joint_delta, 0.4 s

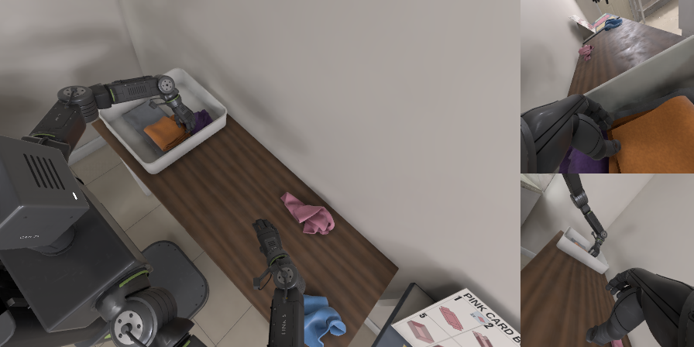R joints 113 89 -134 123 -44 29 111, 404 -233 990, 16 34 -93, 40 84 37, 64, tips 13 1 104, 17 78 105, 4 78 105, -10 78 102, -23 78 90. L joints 58 53 -69 64 109 -69 -72, 530 334 861, -12 4 -99, -29 95 8, 25, tips 12 -21 105, 18 -58 105, 3 -58 105, -11 -59 102, -23 -60 92. Torso joints 758. Base. Camera 188 -304 1828, 40 24 -89, 70 -70 13

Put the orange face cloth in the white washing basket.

R500500500500500500500501t500500500m500500500r500500500l500500500 L516500476540438480472502t500501500i500500500m500499500r500500500l500500500 B500500500
